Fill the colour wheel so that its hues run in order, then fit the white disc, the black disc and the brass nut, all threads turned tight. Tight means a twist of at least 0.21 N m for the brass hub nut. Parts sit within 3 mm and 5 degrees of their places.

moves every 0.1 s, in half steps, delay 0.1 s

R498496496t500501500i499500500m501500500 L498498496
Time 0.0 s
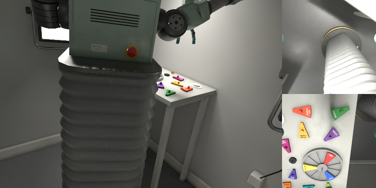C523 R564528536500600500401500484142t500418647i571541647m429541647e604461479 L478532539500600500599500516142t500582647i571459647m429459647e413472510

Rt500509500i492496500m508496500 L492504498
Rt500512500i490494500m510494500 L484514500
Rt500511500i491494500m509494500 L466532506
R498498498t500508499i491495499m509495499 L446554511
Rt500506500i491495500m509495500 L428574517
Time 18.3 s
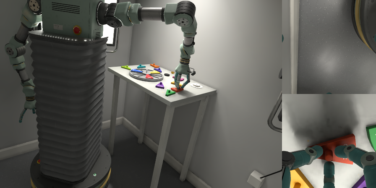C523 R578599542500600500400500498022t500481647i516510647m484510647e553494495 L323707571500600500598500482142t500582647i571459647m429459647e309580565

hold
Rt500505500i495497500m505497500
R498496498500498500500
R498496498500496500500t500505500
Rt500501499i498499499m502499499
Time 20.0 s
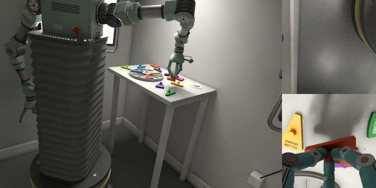C523 R563585558501600500426500433007t500488646i509506646m490506646e554491498 L323707571500600500598500482142t500582647i571459647m429459647e309580565

R421496577500420500500m515492491
R421496577502420500500
R421496579502420502500
R423500577502420502500
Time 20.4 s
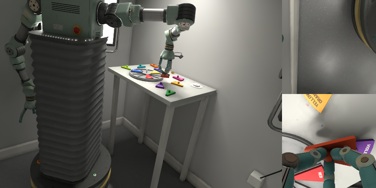C523 R551585570501600500461501408007t500488646i509506646m490506646e558499508 L323707571500600500598500482142t500582647i571459647m429459647e309580565

R429508573500426500500
R439520561500434500500
R459528541500456500500
R478528518500476500500
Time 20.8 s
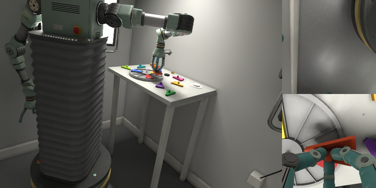C523 R538588584500600500507500400007t500488646i509506646m490506646e560510519 L323707571500600500598500482142t500582647i571459647m429459647e309580565

R492518504
hold
R498500498
hold
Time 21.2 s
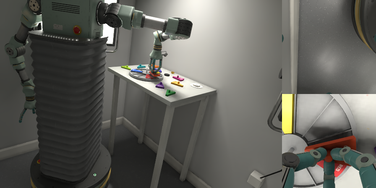C523 R537591584500600500510500401007t500488646i509506646m490506646e560512520 L323707571500600500598500482142t500582647i571459647m429459647e309580565

hold
R500498498500496500500
R500500498500494500500
R500500496500490500500
R500500496500490500500
